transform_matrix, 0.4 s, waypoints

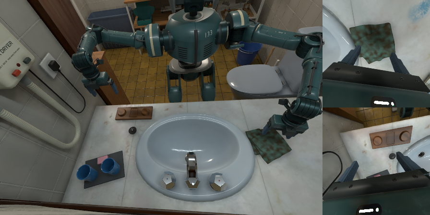R 306 -483 232, 0 0 -100, 0 100 0, 110. L 534 313 88, 0 0 -100, 27 96 0, 85. Base. Camera 821 -111 787, -57 -11 -81, 1 99 -15
right matrix: -1.000 0.000 0.000 0.306 0.000 1.000 0.000 -0.483 0.000 0.000 -1.000 0.232; gripper: 0.110
left matrix: -0.962 0.274 0.000 0.534 0.274 0.962 0.003 0.313 0.000 0.003 -1.000 0.088; gripper: 0.085
base: 0.000 0.000 0.000

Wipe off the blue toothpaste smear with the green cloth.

left matrix: -0.962 0.273 0.001 0.533 0.273 0.962 0.003 0.317 0.000 0.003 -1.000 0.021
